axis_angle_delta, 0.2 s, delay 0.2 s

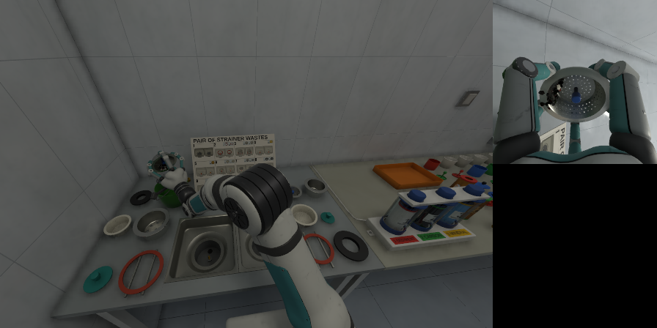R 656 461 1073, 74 57 36, 12 -64 76, 83, tips 0 -50 146, 42 -14 146, 29 39 146, -29 40 146, -43 -14 146. Base. Camera 30 178 1468, 81 -10 -57, -13 -99 0

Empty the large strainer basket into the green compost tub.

position: -0.6 -0.5 1.6; rotation: 0.61 -0.79 0.00 8.3; gripper: 6.8; thumb: 0.0 0.3 -0.1; index: -0.7 0.4 -0.1; middle: -0.5 -0.6 -0.1; ring: 0.5 -0.5 -0.1; little: 0.8 0.3 -0.2
base: 0.0 0.0 0.0
